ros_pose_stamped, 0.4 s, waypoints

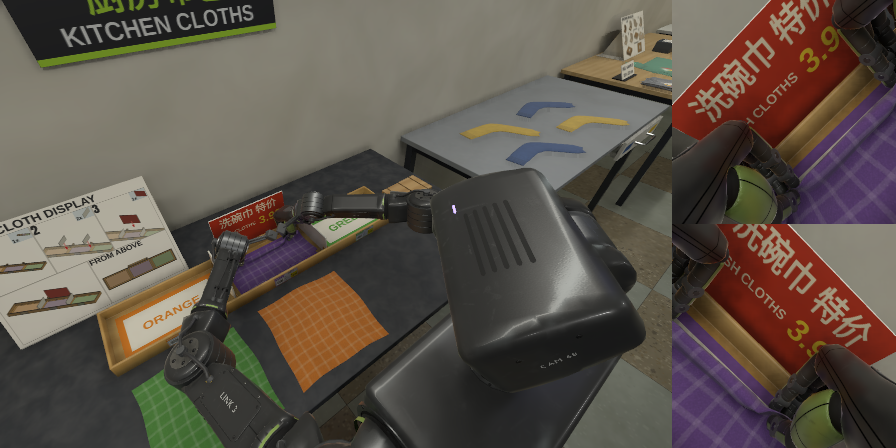R 710 -84 35, 14 1 -99, 97 18 14, 0, tips 16 31 123, 21 46 124, 4 47 125, -12 48 122, -28 50 110. L 710 79 31, 14 0 -99, -97 21 -14, 0, tips 15 -32 123, 21 -46 124, 4 -46 124, -13 -49 122, -28 -50 110. Base. Camera -4 252 764, 59 -45 -66, -62 -79 -2
right_pose: {position: {x: 0.7100, y: -0.0842, z: 0.0353}, orientation: {x: 0.637, y: 0.768, z: 0.050, w: 0.052}}
right_gripper: {position: 0.0004}
right_thumb: {thumb_x: 0.0157, thumb_y: 0.0308, thumb_z: 0.1232}
right_index: {index_x: 0.0206, index_y: 0.0459, index_z: 0.1241}
right_middle: {middle_x: 0.0037, middle_y: 0.0465, middle_z: 0.1245}
right_ring: {ring_x: -0.0124, ring_y: 0.0481, ring_z: 0.1220}
right_little: {little_x: -0.0284, little_y: 0.0505, little_z: 0.1096}
left_pose: {position: {x: 0.7100, y: 0.0788, z: 0.0311}, orientation: {x: -0.627, y: 0.776, z: -0.046, w: 0.054}}
left_gripper: {position: 0.0000}
left_thumb: {thumb_x: 0.0151, thumb_y: -0.0322, thumb_z: 0.1230}
left_index: {index_x: 0.0210, index_y: -0.0459, index_z: 0.1241}
left_middle: {middle_x: 0.0043, middle_y: -0.0457, middle_z: 0.1243}
left_ring: {ring_x: -0.0127, ring_y: -0.0486, ring_z: 0.1218}
left_little: {little_x: -0.0279, little_y: -0.0503, little_z: 0.1095}
base: {forward: 0.0000, left: 0.0000, turn_left: 0.000}

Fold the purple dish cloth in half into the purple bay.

right_pose: {position: {x: 0.7089, y: -0.0841, z: 0.0362}, orientation: {x: 0.637, y: 0.768, z: 0.050, w: 0.052}}
right_gripper: {position: 0.0458}
right_thumb: {thumb_x: 0.0147, thumb_y: 0.0159, thumb_z: 0.1241}
right_index: {index_x: 0.0212, index_y: 0.0766, index_z: 0.1254}
right_middle: {middle_x: 0.0037, middle_y: 0.0780, middle_z: 0.1249}
right_ring: {ring_x: -0.0131, ring_y: 0.0792, ring_z: 0.1228}
right_little: {little_x: -0.0283, little_y: 0.0778, little_z: 0.1099}
left_pose: {position: {x: 0.7097, y: 0.0785, z: 0.0314}, orientation: {x: -0.627, y: 0.776, z: -0.046, w: 0.054}}
left_gripper: {position: 0.0456}
left_thumb: {thumb_x: 0.0152, thumb_y: -0.0163, thumb_z: 0.1240}
left_index: {index_x: 0.0211, index_y: -0.0772, index_z: 0.1263}
left_middle: {middle_x: 0.0045, middle_y: -0.0773, middle_z: 0.1252}
left_ring: {ring_x: -0.0131, ring_y: -0.0751, ring_z: 0.1215}
left_little: {little_x: -0.0277, little_y: -0.0788, little_z: 0.1098}
base: {forward: 0.0001, left: -0.0001, turn_left: 0.000}
